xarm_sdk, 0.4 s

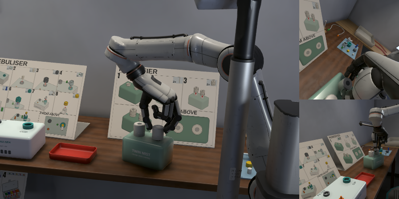R 394 312 146, 2 0 -100, -13 -99 0, 37, tips 21 36 176, 34 94 178, 9 94 178, -14 57 93, -31 56 85. Camera -992 379 688, 95 -2 -31, -1 -100 5
arm.set_servo_cartesian([393.9, 312.0, 145.6, 179.9, -1.1, -7.2])
arm.set_gripper_position(229)
arm.move_thumb(21.1, 36.4, 176.3)
arm.move_index(34.1, 94.4, 178.0)
arm.move_middle(9.0, 94.5, 177.8)
arm.move_ring(-14.0, 56.6, 93.4)
arm.move_little(-30.6, 55.7, 84.7)

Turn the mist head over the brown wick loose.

arm.set_servo_cartesian([393.5, 312.0, 137.9, 179.7, -0.4, -11.2])
arm.set_gripper_position(188)
arm.move_thumb(22.1, 41.4, 175.3)
arm.move_index(33.2, 89.7, 177.2)
arm.move_middle(9.0, 90.3, 177.1)
arm.move_little(-30.4, 55.8, 84.8)
